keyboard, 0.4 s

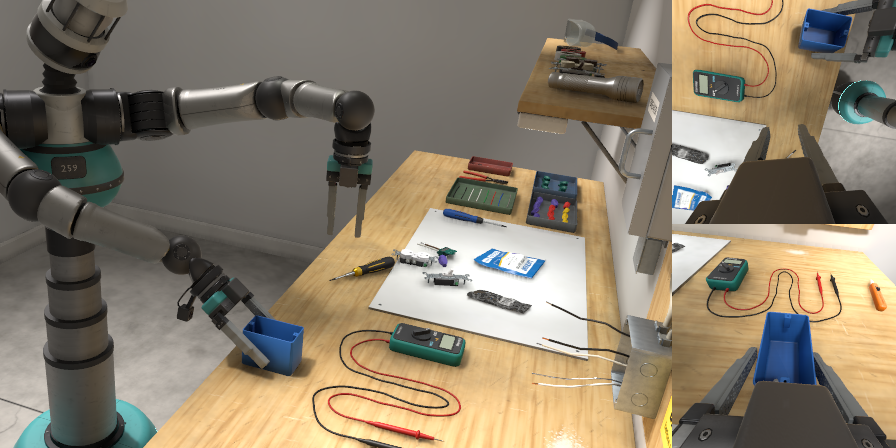R -60 658 1011, 75 61 -25, -32 0 -95, 78. L 56 487 1169, 1 100 0, -100 1 7, 40. Camera 1589, 3 38 93, 100 -8 0

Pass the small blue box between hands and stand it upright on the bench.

R> a5 r3 w2 z2
